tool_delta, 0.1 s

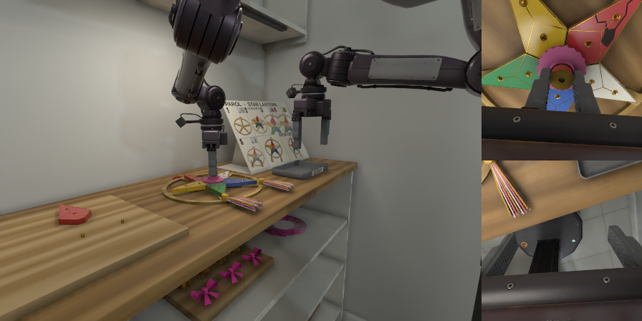R 202 91 714, 0 100 0, 80 0 60, 110. L -85 172 727, 0 100 0, -5 0 100, 26. Base. Camera 1085, 0 19 98, 100 1 0

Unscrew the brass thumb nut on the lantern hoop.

R500500500500500500500 L500500500499500492512 B500500500
